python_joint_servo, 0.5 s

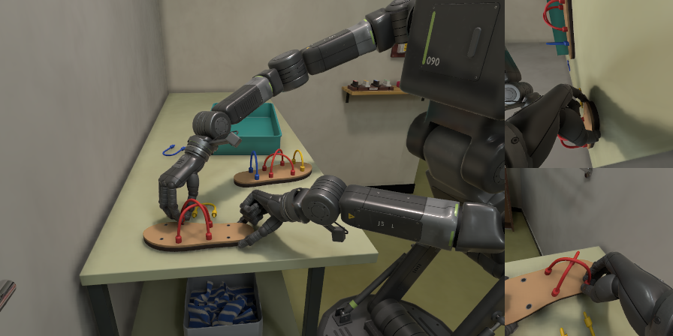R joints 64 22 -84 53 83 -26 2, 642 -82 39, 5 24 -97, 89 44 15, 2, tips 17 40 124, 21 58 125, 3 54 124, -13 51 122, -27 53 109. L joints 35 22 -61 83 50 -26 -75, 523 -13 13, 76 -13 -64, 17 99 0, 37, tips 14 -13 124, 16 -86 126, 7 -45 62, -10 -43 56, -22 -41 51. Torso joints 378. Base. Camera 687 567 454, -28 -86 -42, -95 30 1
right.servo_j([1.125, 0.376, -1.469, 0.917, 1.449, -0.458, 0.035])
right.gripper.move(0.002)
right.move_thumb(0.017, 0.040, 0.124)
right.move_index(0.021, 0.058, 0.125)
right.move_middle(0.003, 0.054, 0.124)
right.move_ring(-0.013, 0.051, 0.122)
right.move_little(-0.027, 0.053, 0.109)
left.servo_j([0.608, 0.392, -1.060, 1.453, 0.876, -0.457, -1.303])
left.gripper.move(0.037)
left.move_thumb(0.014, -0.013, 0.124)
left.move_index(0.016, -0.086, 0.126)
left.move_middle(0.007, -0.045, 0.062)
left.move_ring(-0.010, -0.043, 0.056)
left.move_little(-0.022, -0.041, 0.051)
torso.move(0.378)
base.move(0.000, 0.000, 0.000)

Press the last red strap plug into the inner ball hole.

right.servo_j([1.112, 0.389, -1.455, 0.917, 1.464, -0.440, 0.010])
right.gripper.move(0.000)
right.move_thumb(0.014, 0.063, 0.114)
right.move_index(0.020, 0.045, 0.120)
right.move_middle(0.004, 0.046, 0.120)
left.servo_j([0.601, 0.394, -1.055, 1.459, 0.865, -0.462, -1.293])
left.gripper.move(0.023)
left.move_thumb(0.020, -0.032, 0.122)
left.move_index(0.016, -0.065, 0.124)
left.move_little(-0.021, -0.041, 0.052)
